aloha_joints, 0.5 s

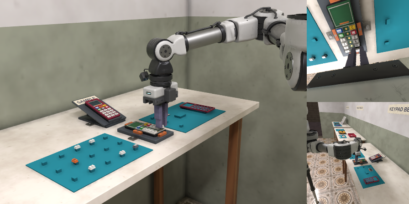R joints 58 101 -95 123 97 -80 63, 646 18 43, 0 0 -100, 0 -100 0, 12. Torso joints 598. Base. Camera 75 740 386, 61 -74 -29, -77 -64 -1
[1.019, 1.764, -1.656, 2.142, 1.691, -1.401, 1.105, 0.11, 0.598, 0.000, 0.000, 0.000]

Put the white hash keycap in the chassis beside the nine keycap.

[1.015, 1.763, -1.679, 2.140, 1.680, -1.383, 1.106, 0.25, 0.599, 0.000, 0.000, 0.000]
